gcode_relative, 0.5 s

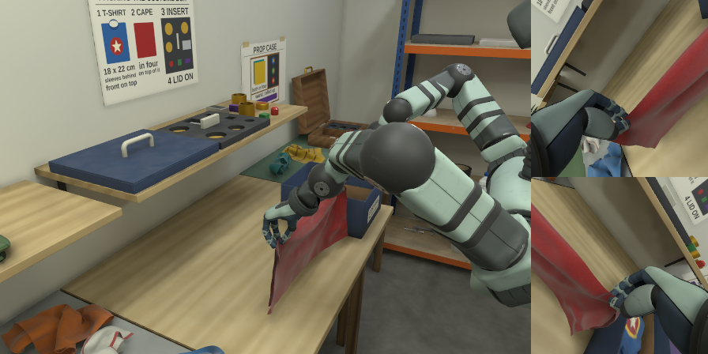R 501 -169 211, 4 0 -100, 100 -3 4, 0, tips 13 35 102, 18 47 105, 4 47 104, -11 43 102. L 512 156 210, 4 0 -100, -100 3 -4, 0, tips 13 -36 103, 18 -46 105, 3 -49 105, -11 -43 103. Base. Camera 161 860 693, 45 -81 -39, -88 -48 0

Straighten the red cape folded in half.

T1 G91 G1 X-14.1 Y1.7 Z15.0 A0.0 B-1.7 C1.6 S0.0
T2 G91 G1 X-23.7 Y2.2 Z14.0 A0.1 B-1.7 C1.5 S0.0
